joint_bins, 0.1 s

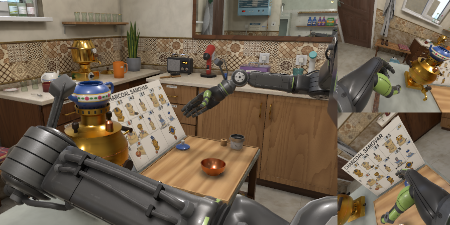R joints 0 61 2 95 78 -42 72, 521 -408 961, 45 77 -45, 68 -62 -39, 96, tips 15 -22 117, 21 116 118, 3 116 120, -12 117 115, -28 114 95. L joints 44 56 -35 79 105 -49 20, 592 295 1035, 7 -81 -58, -100 -9 0, 24, tips 15 -20 124, 15 -74 125, 7 -44 74, -10 -40 66, -22 -39 59. Torso joints 461. Base. Camera 250 688 1279, 31 -91 -28, -95 -32 0

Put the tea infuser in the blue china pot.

101 128 152 132 129 133 125 255 128 128 128 128 128 128 128 128 128 128 128 128 128 128 128 128 128 128 128 128 128 128 65 128 128 128 128 128 128 128 128 128 128 128 128 128 128 128 128 128 128 128
